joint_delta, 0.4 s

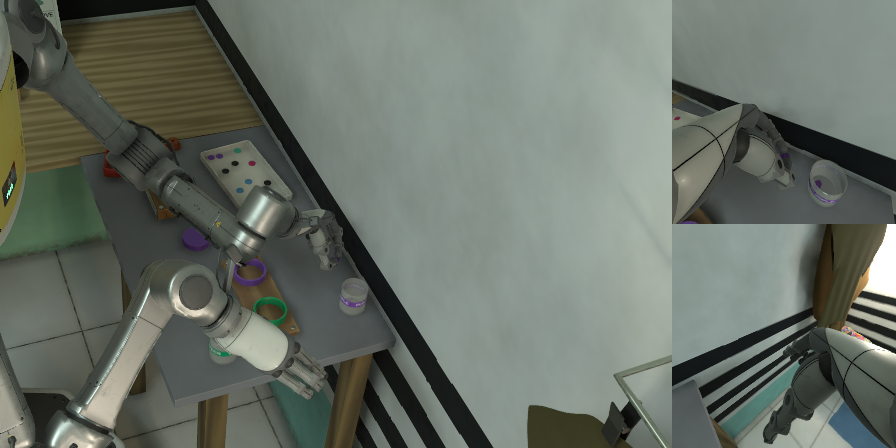R joints 17 37 -26 136 9 -97 94, 570 -242 1014, 32 38 -87, 77 -64 0, 104, tips 9 -10 133, 25 112 135, 7 113 135, -11 113 131. L joints 30 14 -45 91 -15 -95 126, 684 120 872, 48 -20 -86, -38 -93 1, 1, tips 18 -38 123, 19 -63 124, 7 -48 70, -11 -45 61. Torso joints 788. Camera 454 -1177 2162, 12 73 -67, 99 -6 12

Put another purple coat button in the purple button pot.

R500500500501500500500500 L543473467408505603509499t501494498i501506497m500500500r500500500
